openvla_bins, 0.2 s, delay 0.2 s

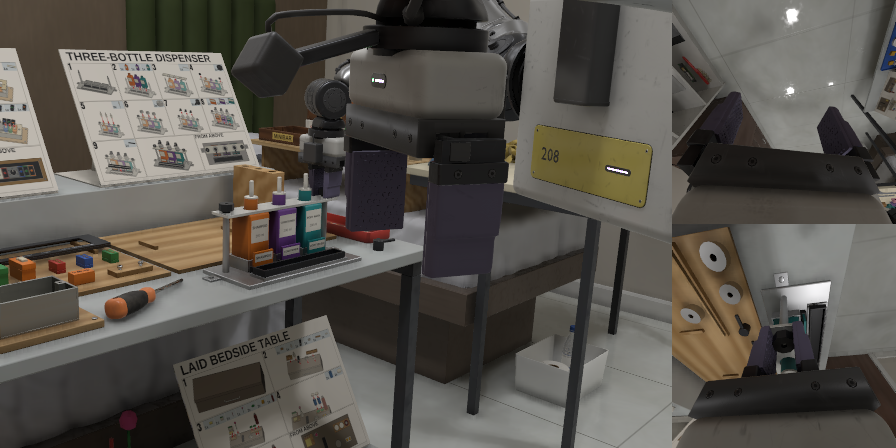R -22 -65 1476, -4 97 23, 77 17 -62, 23. L 45 3 457, -4 97 23, -38 -23 90, 94. Base. Camera 400, 4 -97 -23

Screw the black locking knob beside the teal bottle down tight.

128 128 128 128 128 128 104 128 128 128 128 128 128 255 128 128 128
